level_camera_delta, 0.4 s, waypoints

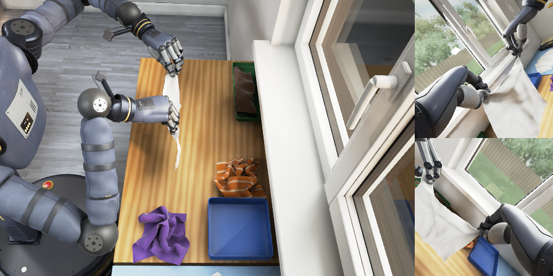R -60 784 625, 36 93 12, 88 -38 29, 0, tips 13 47 123, 21 51 126, 2 49 126, -13 47 122, -28 49 110. L -63 786 817, 46 76 -46, -55 65 53, 0, tips 12 -47 121, 22 -51 125, 5 -55 126, -12 -44 120, -28 -49 110. Base. Camera 1846, 4 80 59, 100 -5 0

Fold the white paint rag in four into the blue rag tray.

R492507493499501503500t508535479i497476488m504488492r500500500l500501500 L492509496504500503500t508472483i497519490m500512494r500500500l500500500 B500500500
